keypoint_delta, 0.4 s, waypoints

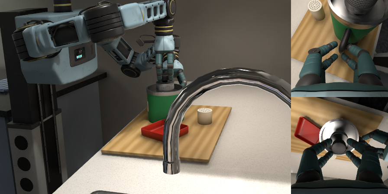R 53 302 1354, 0 100 0, 9 0 100, 33, tips 19 -25 131, 19 25 131, -19 25 131, -19 -25 131. L 86 397 1454, 2 76 -64, -100 0 -3, 7, tips 19 12 131, 19 -12 131, -19 -12 131, -19 12 131. Camera 473, -1 27 96, 100 4 0

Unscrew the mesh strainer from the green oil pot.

R498502498502500516500499488t500509500i500493500m500494500r500507500 Lt499500499i500500500m500499500r500499500
